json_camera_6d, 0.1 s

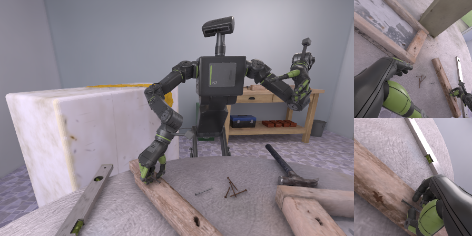R -78 218 557, 1 96 27, -70 20 -68, 6, tips 17 32 106, 18 63 108, 7 44 74, -10 40 66, -21 39 59. L 426 -124 643, -90 44 -3, -33 -63 71, 96, tips 15 12 123, 21 -106 124, 4 -106 125, -13 -107 122, -28 -104 102. Camera 395, -2 -96 -27
{"right": {"position": [-0.078, 0.218, 0.557], "rotation": [0.714, 0.179, -0.677, -0.700, 0.202, -0.685], "gripper": 0.006, "thumb": [0.017, 0.032, 0.106], "index": [0.018, 0.063, 0.108], "middle": [0.007, 0.044, 0.074], "ring": [-0.010, 0.040, 0.066], "little": [-0.021, 0.039, 0.059]}, "left": {"position": [0.426, -0.124, 0.643], "rotation": [-0.294, -0.643, -0.707, -0.328, -0.627, 0.707], "gripper": 0.096, "thumb": [0.015, 0.012, 0.123], "index": [0.021, -0.106, 0.124], "middle": [0.004, -0.106, 0.125], "ring": [-0.013, -0.107, 0.122], "little": [-0.028, -0.104, 0.102]}}

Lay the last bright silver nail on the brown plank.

{"right": {"position": [-0.078, 0.215, 0.556], "rotation": [0.714, 0.179, -0.677, -0.700, 0.202, -0.685], "gripper": 0.007, "thumb": [0.017, 0.032, 0.106], "index": [0.018, 0.063, 0.108], "middle": [0.007, 0.044, 0.074], "ring": [-0.010, 0.040, 0.066], "little": [-0.021, 0.039, 0.060]}, "left": {"position": [0.426, -0.124, 0.643], "rotation": [-0.294, -0.644, -0.706, -0.328, -0.626, 0.707], "gripper": 0.096, "thumb": [0.015, 0.012, 0.123], "index": [0.021, -0.106, 0.124], "middle": [0.004, -0.106, 0.125], "ring": [-0.013, -0.107, 0.122], "little": [-0.028, -0.104, 0.102]}}
